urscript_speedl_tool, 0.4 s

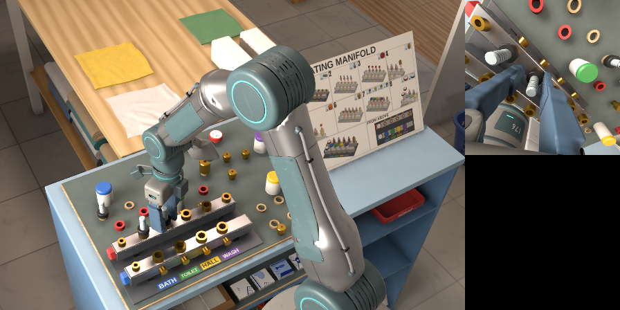R -94 1091 887, 0 100 -1, 48 0 87, 32. Base. Camera 1172, 4 70 71, 100 -5 0

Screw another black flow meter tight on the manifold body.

speedl(in_tool([0.013, 0.002, 0.001, 0.00, 0.01, -0.73]), a=5)
rq_move(163)
set_base([0.000, 0.000, 0.000])
